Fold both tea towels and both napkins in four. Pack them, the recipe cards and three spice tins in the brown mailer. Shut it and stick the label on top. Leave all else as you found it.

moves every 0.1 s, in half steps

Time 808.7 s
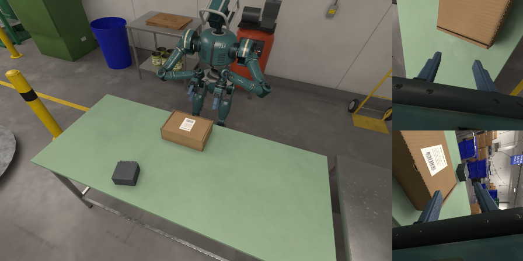C548 R495710512466530411489405472060e442708581 L536704477481585451530553579060e615688510

hold
hold
hold
hold
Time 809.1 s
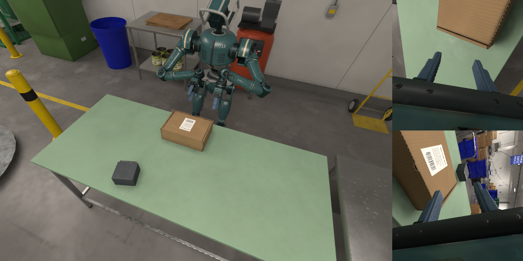C548 R495710512466530411489405472060e442708581 L536704477481585451530553579060e615688510

done
